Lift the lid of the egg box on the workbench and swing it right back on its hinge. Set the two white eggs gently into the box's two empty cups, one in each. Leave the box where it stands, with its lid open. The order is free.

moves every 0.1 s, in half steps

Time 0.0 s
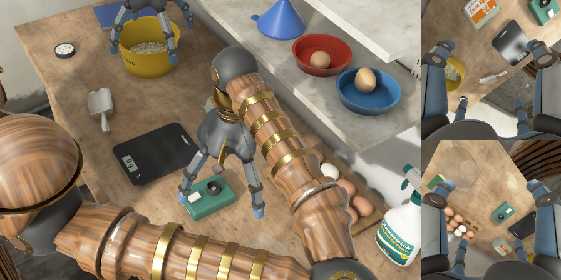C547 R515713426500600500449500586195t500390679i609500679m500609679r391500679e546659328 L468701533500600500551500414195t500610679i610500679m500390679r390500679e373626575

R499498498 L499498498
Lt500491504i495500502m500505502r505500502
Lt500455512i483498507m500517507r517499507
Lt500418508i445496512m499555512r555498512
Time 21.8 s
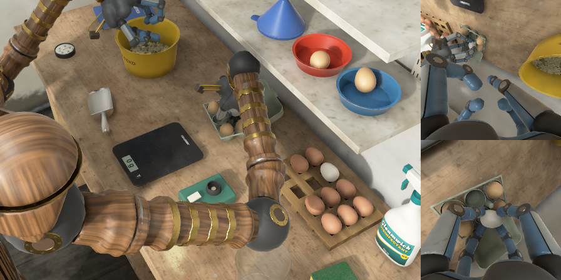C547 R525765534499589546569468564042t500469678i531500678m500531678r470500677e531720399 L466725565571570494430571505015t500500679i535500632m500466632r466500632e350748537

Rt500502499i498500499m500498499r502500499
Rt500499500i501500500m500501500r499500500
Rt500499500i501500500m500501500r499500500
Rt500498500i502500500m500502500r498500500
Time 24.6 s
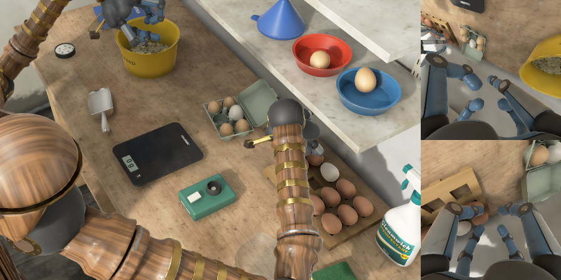C547 R565756488526583549547445569052t500464679i536500679m500536679r464500678e538717352 L466725565571570494430571505015t500500679i535500632m500466632r466500632e350748537

R534492459480488473500
R529490462478490472500
R529492462478490472500
R531492462480488471500e516456491
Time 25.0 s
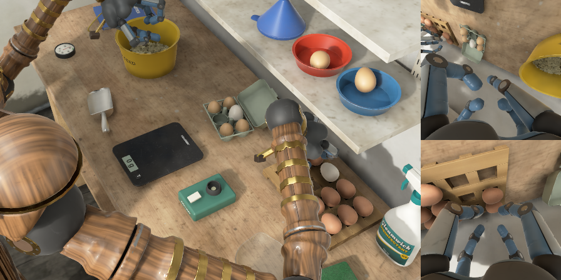C547 R573755480540583539529448581052t500464679i536500679m500536679r464500678e541709349 L466725565571570494430571505015t500500679i535500632m500466632r466500632e350748537

R529492464482490473500
R524492467483492477500
R516494475488494483500
R510496484491496488500
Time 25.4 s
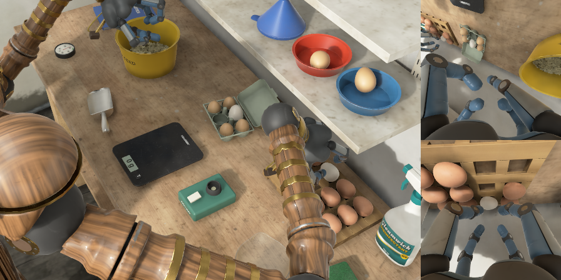C547 R579753473552579532514455588052t500464679i536500679m500536679r464500678e544702346 L466725565571570494430571505015t500500679i535500632m500466632r466500632e350748537

R504498493
hold
hold
hold
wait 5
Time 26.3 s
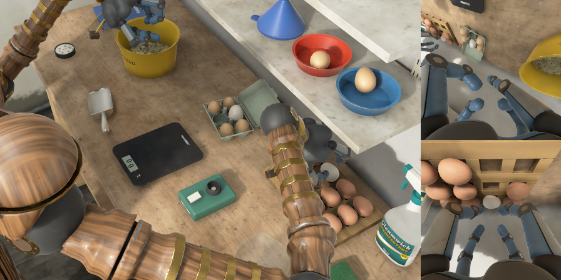C547 R580753472553579531513457589052t500464679i536500679m500536679r464500678e544701346 L466725565571570494430571505015t500500679i535500632m500466632r466500632e350748537

R505506503497500503500
R515514508496500509500
R522524511492498517500
R526532512486500524500
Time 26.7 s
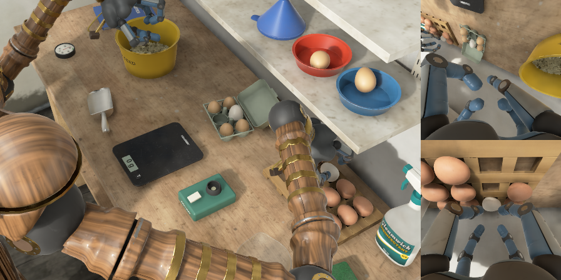C547 R582757474548583528515461591052t500464679i536500679m500536679r464500678e545700350 L466725565571570494430571505015t500500679i535500632m500466632r466500632e350748537

R522532511483500527500e514480555
R515528508483500529500e514478557
R511522505483500531500
R508520502483500531500
